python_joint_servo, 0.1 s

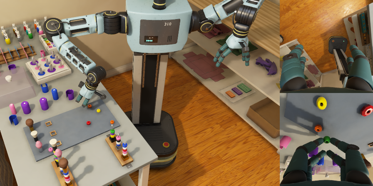R joints 98 85 -124 131 65 -94 73, 290 -400 65, -16 -39 -91, 92 -39 0, 13, tips 19 -14 131, 19 16 131, -19 7 129, -19 -9 129. L joints -9 130 30 112 -47 90 -54, 384 276 362, 0 0 -100, 0 -100 0, 112, tips 19 66 131, 19 -66 131, -19 -66 131, -19 66 131. Torso joints 697. Base. Camera 1333 -246 1076, -73 10 -68, 10 99 4
right.servo_j([1.715, 1.488, -2.170, 2.285, 1.133, -1.639, 1.268])
right.gripper.move(0.013)
right.move_thumb(0.019, -0.014, 0.131)
right.move_index(0.019, 0.016, 0.131)
right.move_middle(-0.019, 0.007, 0.129)
right.move_ring(-0.019, -0.009, 0.129)
left.servo_j([-0.163, 2.266, 0.529, 1.949, -0.827, 1.563, -0.947])
left.gripper.move(0.112)
left.move_thumb(0.019, 0.066, 0.131)
left.move_index(0.019, -0.066, 0.131)
left.move_middle(-0.019, -0.066, 0.131)
left.move_ring(-0.019, 0.066, 0.131)
torso.move(0.697)
base.move(0.000, 0.000, 0.000)

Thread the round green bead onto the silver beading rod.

right.servo_j([1.749, 1.306, -2.082, 2.269, 1.297, -1.713, 1.359])
right.gripper.move(0.000)
right.move_thumb(0.019, -0.009, 0.130)
right.move_index(0.019, 0.008, 0.128)
right.move_middle(-0.019, 0.006, 0.128)
right.move_ring(-0.019, -0.008, 0.128)
left.servo_j([-0.164, 2.266, 0.529, 1.948, -0.827, 1.562, -0.947])
